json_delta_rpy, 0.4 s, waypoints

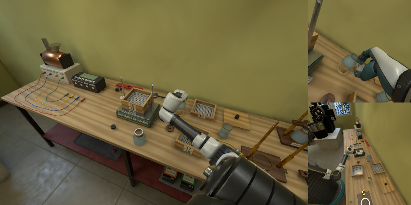R 439 -596 184, 15 -35 -92, 37 -85 38, 26, tips 15 26 124, 23 67 125, 7 68 126, -10 40 66, -22 39 60. Base. Head -42 40. Camera 60 -63 730, 56 -51 -65, -67 -74 1

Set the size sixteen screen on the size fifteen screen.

{"arm": {"position": {"x": -77.6, "y": -127.4, "z": -73.2}, "rotation": {"roll": 2.7, "pitch": 0.9, "yaw": -0.6}, "thumb": {"thumb_x": -0.1, "thumb_y": 0.5, "thumb_z": 0.0}, "index": {"index_x": 0.0, "index_y": 0.1, "index_z": 0.0}, "middle": {"middle_x": 0.0, "middle_y": 0.1, "middle_z": 0.0}, "ring": {"ring_x": 0.0, "ring_y": -0.1, "ring_z": 0.0}, "little": {"little_x": -0.1, "little_y": 0.3, "little_z": -0.6}}}
